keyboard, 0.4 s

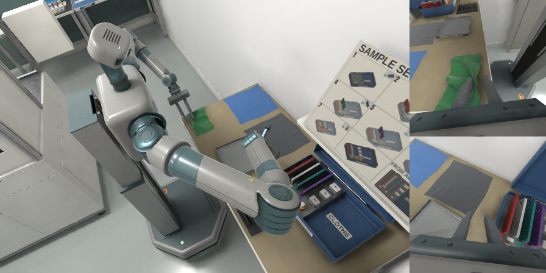R 139 969 645, 36 87 35, 70 0 -72, 38. L -285 1051 1010, 33 72 -61, -88 0 -47, 35. Base. Camera 1078, -14 77 63, 98 18 0

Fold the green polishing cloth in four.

L> a4 r30 w19 k4 q1 l1 z7
